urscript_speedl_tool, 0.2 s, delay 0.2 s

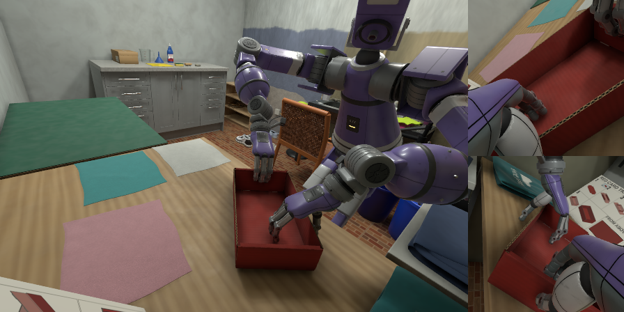R 122 363 574, 1 99 -15, 2 -15 -99, 12, tips 16 42 123, 22 69 125, 5 70 124, -12 69 121. L 181 387 380, 3 100 0, 100 -3 2, 85, tips 15 3 124, 21 -97 125, 3 -97 125, -13 -97 122. Base. Camera 406, 4 46 89, 100 -8 0

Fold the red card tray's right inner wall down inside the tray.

speedl(in_tool([0.002, -0.004, 0.005, -0.43, 0.02, -0.02]), a=5) # right
rq_move(255) # right
set_thumb([0.000, 0.000, 0.000]) # right
set_index([0.000, 0.000, 0.000]) # right
set_middle([0.000, 0.000, 0.000]) # right
set_ring([0.000, 0.000, 0.000]) # right
speedl(in_tool([0.000, 0.000, 0.000, 0.00, 0.00, 0.00]), a=5) # left
rq_move(33) # left
set_thumb([0.000, 0.000, 0.000]) # left
set_index([0.000, 0.000, 0.000]) # left
set_middle([0.002, 0.000, 0.005]) # left
set_ring([0.000, 0.000, 0.000]) # left
set_base([0.000, 0.000, 0.00])
